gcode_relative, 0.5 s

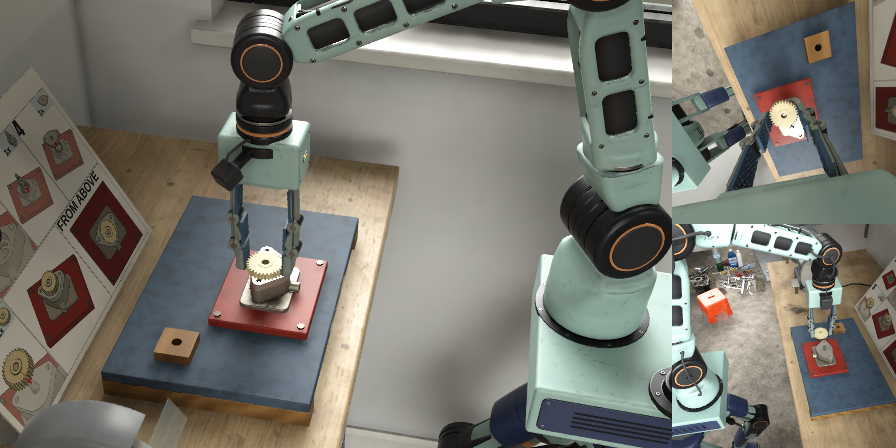R 450 107 1044, 0 1 -100, 100 0 0, 45. Camera 212 973 1776, 14 -78 -61, -98 -20 4

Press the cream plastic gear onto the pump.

G91 G1 X4.6 Y-37.1 Z-8.8 A0.0 B-0.3 C-0.5 S35.5
